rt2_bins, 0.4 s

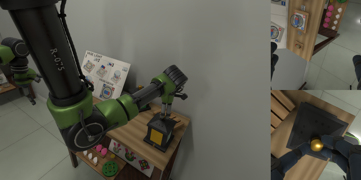R 493 -348 989, -3 -2 -100, -92 -40 4, 18, tips 0 -18 145, 12 18 146, -12 15 146. L 291 233 1028, 50 3 -86, -86 -6 -50, 126, tips 0 75 145, 12 -74 147, -12 -74 147. Camera -63 -474 1457, 76 39 -52, 48 -87 6

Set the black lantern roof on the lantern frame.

0 125 129 157 128 128 128 193 128 123 128 128 132 128 128 134 128 128 128 128 128 128 128 0 128 128 128 128 128 128 128 128 128
